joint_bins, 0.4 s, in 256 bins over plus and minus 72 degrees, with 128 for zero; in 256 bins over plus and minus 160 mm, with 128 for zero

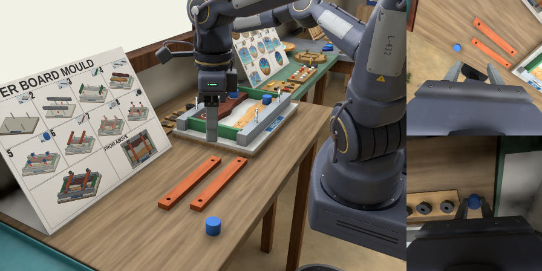R joints 18 64 15 40 -34 75 -3, 650 -358 21, 0 0 -100, 0 -100 0, 28. L joints -49 -5 -51 116 -26 69 36, 330 299 192, 0 0 -100, 48 -88 0, 62. Torso joints 449. Base. Camera 5 892 515, 45 -77 -45, -86 -50 0

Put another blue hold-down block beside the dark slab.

125 122 128 125 130 137 127 0 128 128 128 128 128 128 128 143 128 128 128 128
